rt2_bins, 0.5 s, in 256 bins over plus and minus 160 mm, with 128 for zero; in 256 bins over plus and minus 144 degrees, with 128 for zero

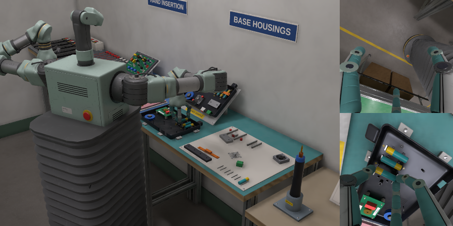R 477 -164 821, 4 -2 -100, -90 44 -4, 34, tips 0 -59 147, 8 3 147, -6 3 146. L 219 421 1041, 0 0 -100, 56 -83 0, 142, tips 0 82 147, 71 -41 147, -71 -41 147. Base. Camera -1076 -987 1711, 78 44 -44, 48 -88 -2

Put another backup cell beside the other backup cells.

0 127 128 123 128 128 128 221 128 128 128 128 128 128 128 128 128 128 128 128 128 128 128 0 128 128 128 128 128 128 128 128 128 128 128 128
